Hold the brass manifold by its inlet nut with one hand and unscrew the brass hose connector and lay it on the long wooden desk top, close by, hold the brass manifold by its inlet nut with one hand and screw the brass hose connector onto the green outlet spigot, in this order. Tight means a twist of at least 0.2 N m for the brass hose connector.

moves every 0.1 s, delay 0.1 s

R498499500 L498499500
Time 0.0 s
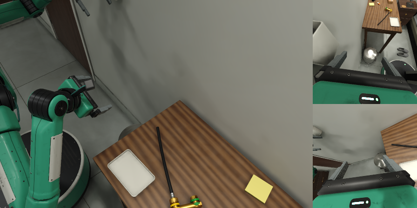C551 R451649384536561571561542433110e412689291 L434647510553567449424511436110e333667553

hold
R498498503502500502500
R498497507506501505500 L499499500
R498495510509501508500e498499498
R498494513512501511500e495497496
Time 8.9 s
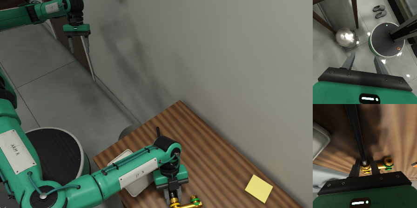C551 R513720317512587451597500523030e432648293 L408687480501590457400500498060e335675549

R499497500 L498497500
R499493500e502495501 L498494500e501494500
R499487500e502488502 L499489500e500489500
R498481501e502481502 L498483501e500484499
R498476501e502477502 L498479501e501480499
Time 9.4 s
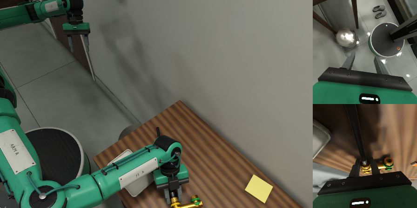C551 R513719317511587452597500523030e432647293 L408685480501590457400500498060e335672550

R498472500e502476501 L498475500e502477500
R498471500e501478501 L499473500e503476500
R499474500e502480501 L499475500e503478499
R500478501e503479502 L498480500e501482499
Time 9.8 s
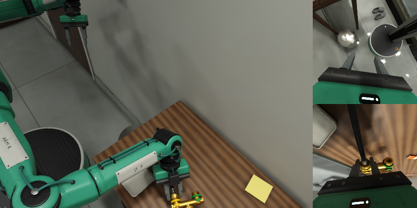C551 R513707317511587452597500523030e431638293 L408674481501590457400500498060e335662550

R499479500e503478502 L498481500e501482499
R498479500e502478502 L498481500e501481499
R498478500e502477502 L498480500e501480499
R499477501e503476502 L499479500e501479499
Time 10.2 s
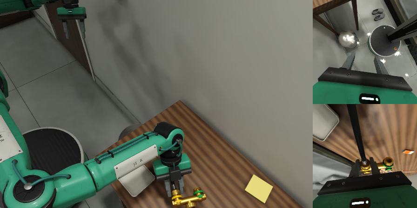C551 R513699317512587452597500523030e431630293 L408666481501590457400500498060e336654550

R498476500e503475502 L499478500e501479499
R498474500e502475502 L498477500e501478499
R498476500e503475502 L498477500e501478500
R499477500e503476502 L498479501e501480499
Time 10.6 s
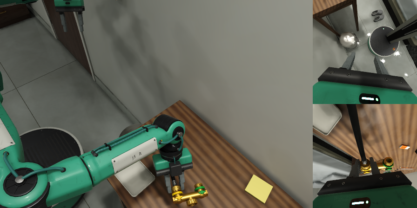C551 R513689317511587452597500523030e431620292 L408655480501590457400500498060e336644550

R498477500e503476502 L498479501e501480499
R499475501e503475502 L499477500e502478499
R498476500e503476502 L499477500e502478499
R498477500e503476502 L498479500e501480499
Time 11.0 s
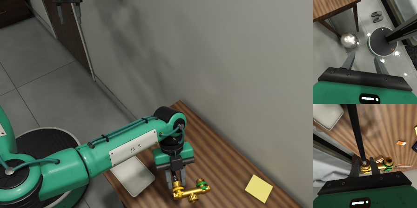C551 R513679317511587452597500523030e431611293 L408646481501590457400500498060e335635550

R498479500e503475502 L498481500e500480499
R498482501e504473504 L498484500e499482499
R499487501e504480503 L498489500e500488499
R498493500e503491501
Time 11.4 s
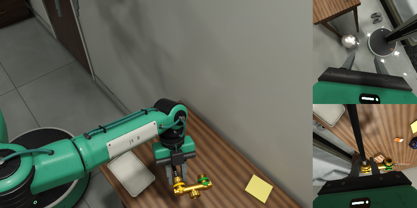C551 R513671317512587452597500523030e432601293 L408638480501590457400500498060e335626550

hold
hold
hold
hold
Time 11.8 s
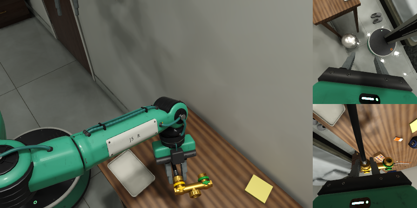C551 R513670317512587452597500523030e432599293 L408637480501590457400500498060e335625550

L498498501
hold
hold
hold
Re501500502
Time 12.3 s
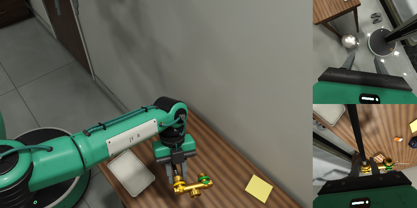C551 R513670317512587452597500523030e432599293 L408637481501590457400500498060e335625550

Re501504501 Le501501499
Re500505501
Re500505501
Re500508501
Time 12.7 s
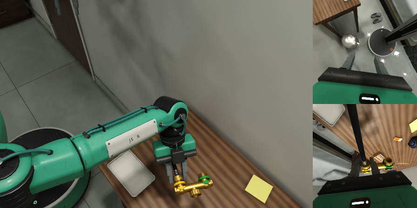C551 R513670317512587452597500523030e431602293 L408637481501590457400500498060e335625550

Re500509501
Re499513501
R496498501e499512501
R494498506500496499500e499505500 L499500500
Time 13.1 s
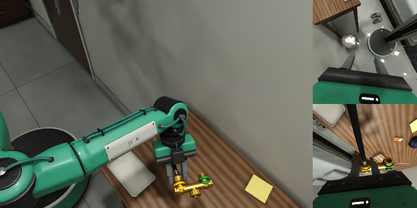C551 R514670317512587452597500523030e430608293 L408637481501590457400500498060e335625550

R491499512500492499500 L499502500
R487500519500488500500 L499503499
R484502525499484500500 L499504499
R481503532500480499500 L500506499
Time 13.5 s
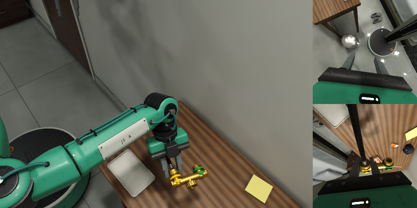C551 R510671324519587454593500537030e427613291 L408638480501590457400500498060e335626549

R478504537500478499500 L501507499
R477504538500477500500e495503497 L501508499
R477503539500476500500e497499498 L501510499
R477504539500477500500e498499498 L502511498
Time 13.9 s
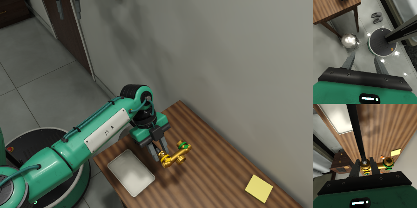C551 R501674340533587463575500566030e423617289 L409642480501590457400500498060e335627549

R477504539500477500500e501497500 L502512498
R477504539500476500500e503493500 L502513498
R477504540500476499500 L502512498
R477504540501477499500 L502512498
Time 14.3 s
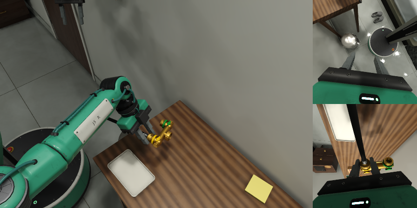C551 R491676357544587477546500589030e423616289 L411648479500590457400500498060e335630548

R478503538501478500500e512483505 L502511498
R479503535500479500500 L502510498
R481503532500481500500e515483508 L501510499
R480503533501480500500e506507507 L501510499
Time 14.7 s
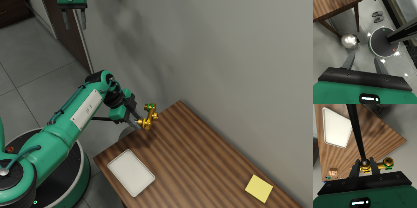C551 R482679374549587492514501599030e428609291 L412653478501590457400500498060e335632546

R477503537501478500500e499528505 L502511498
R475504539500477499500 L502512498
R475504540500477499500 L502512498
R474504541501476500500 L502512499501500499500
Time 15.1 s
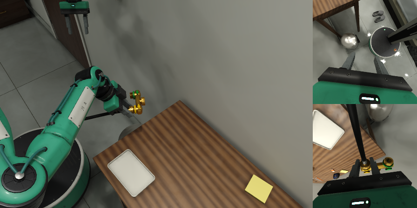C551 R474681388549587507485500599030e429618294 L414658477501590457400500498060e336635545

R474504540501476500500 L502512499
R474504539500477500500 L502512498
R474504540501477500500 L502512497
R474504539501476500500 L502512498
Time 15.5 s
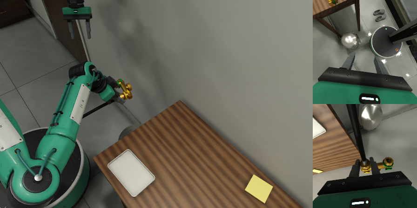C551 R462684408542587526447500585030e429633300 L415664476501591458400500498060e336637544

R473504539501476500500 L502512498
R473504539501477500500 L502512498
R473504538500477500500 L502512498
R473504538500477500500 L502512499
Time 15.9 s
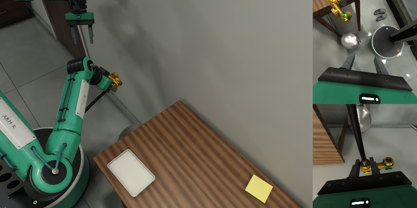C551 R452686423531587538423500563030e431644309 L417669475501591458400501498060e336639542

R473505538501476500500 L503513499
R472504538501476500500 L502512498
R472504537501477500500 L502510498
R474503534501479500500 L501508499
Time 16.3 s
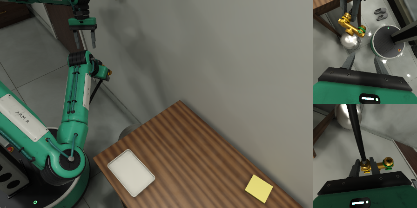C551 R439690442513587548404500527030e433653322 L419676474501591458400500498060e336642541

R478503528500482500500 L500506499
R483501521500486500500 L500504499
R487500516501490500500 L500503499
R492500509501494500500
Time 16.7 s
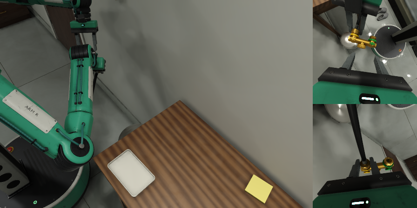C551 R431691453502587549400500504030e436659334 L419678474501591458400500498060e337643540

R496499503 L499500499
hold
hold
R499498500500500501500
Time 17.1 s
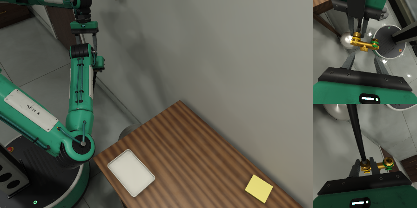C551 R429692455500587550400500498030e436660337 L420679474501591458400501498060e337643539

hold
hold
hold
L501511495498501500500
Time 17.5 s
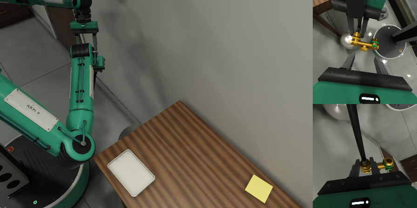C551 R429692455499587550400500498030e437659337 L420679474501591458400501498060e337643539

L503523490497502500493
L502525489498502500500
L500520490499501499492
R499498500501500500500 L499514492
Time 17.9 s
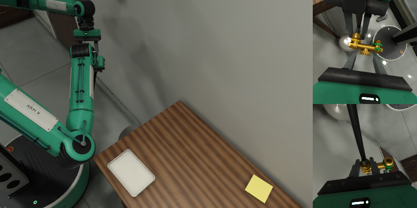C551 R429692455499587550400500498030e437659337 L421687471500589455400500500053e337647536

L498510495
L498505498
hold
hold
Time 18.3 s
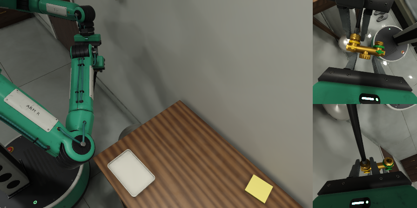C551 R429692455499586550400500498030e436659336 L421692468501589455400501501046e337649535

L499498500500500500471
hold
hold
hold
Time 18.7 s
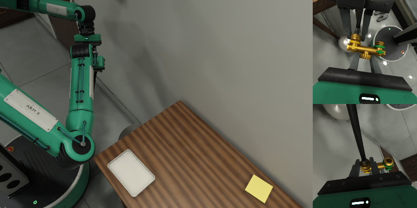C551 R429692455499586550400500498030e436659336 L421692468501589455400501501033e337649535

hold
hold
R499499500500500500516
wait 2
L499498500
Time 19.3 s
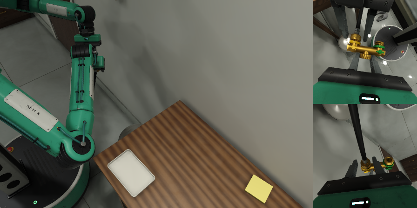C551 R429692455499586550400500498046e437659336 L421692468500590455400501501033e337649534

R497500499501501511500
R496501500504501530500
R497499500507502543500
R498497500508504548500
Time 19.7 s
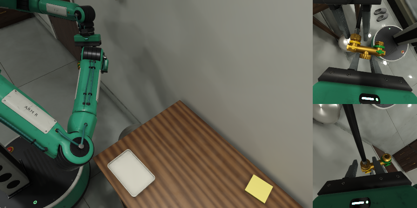C551 R428692455474581553404471499046e436658334 L421692468500590455400501501033e337649534

R498497501507506549500
R497497501505506549500e478526509
R496496501504507550500
R496496501503508550500
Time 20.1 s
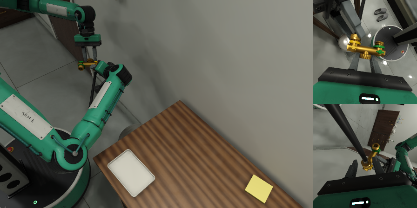C551 R428691455433538564450413500046e430664334 L421692468500590455400501501033e337649535

R497497500502507544500
R498498500501505534500
R498498501501503523500
hold
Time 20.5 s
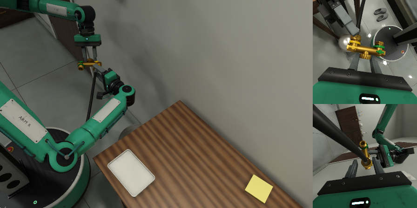C551 R428690455430494571508400500046e419675339 L421692468500590455400501501033e337649535

R498499500500500502500
R499499500
hold
R498499500
R496498501500501500500
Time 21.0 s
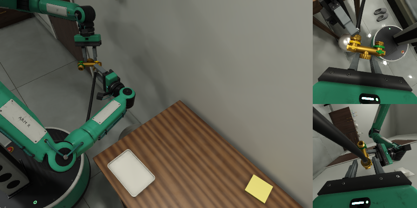C551 R428690455430490571513401500046e417677340 L421692468500590455400501501033e337649534

R496498501501501500471
R497498500501500500500
hold
hold
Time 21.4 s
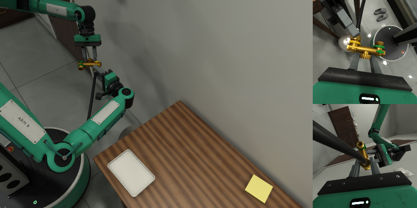C551 R427690456431489572514401499031e416677339 L421692468500590455400501501033e337649534

R498499500500500497500
R498499500500500491500
R498500500499500483500
R499501501499500475500
